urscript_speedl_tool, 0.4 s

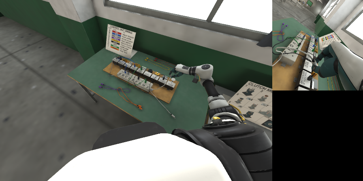R 286 556 502, -36 91 22, -74 -42 52, 1, tips 17 36 125, 16 59 126, 6 45 63, -10 43 56, -22 42 51. Base. Head -12 57. Camera 781, 0 84 54, 100 0 0

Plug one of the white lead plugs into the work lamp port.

speedl(in_tool([-0.087, -0.117, 0.106, 0.20, -0.12, 0.69]), a=5)
rq_move(255)
set_thumb([-0.002, -0.003, 0.000])
set_index([0.000, 0.000, 0.000])
set_middle([0.000, 0.000, 0.000])
set_ring([0.000, 0.000, 0.000])
set_little([0.000, 0.000, 0.000])
set_base([0.000, 0.000, 0.000])
set_head([0.00, 0.00])
